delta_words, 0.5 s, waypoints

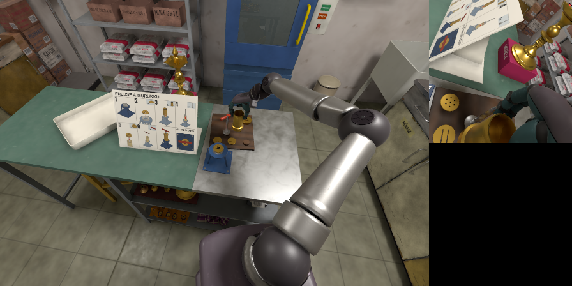R 115 632 662, 1 100 0, -86 1 51, 43, tips 15 17 124, 24 75 126, 7 75 126, -10 40 58, -21 40 53. Base. Head -6 52. Camera 810, 0 79 62, 100 0 0

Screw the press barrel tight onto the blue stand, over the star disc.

R left 43 up 31 near 65 tipnear 1 ccw 55 close 15t502523495i498488498m500488497r500501498l500501498 B500500500
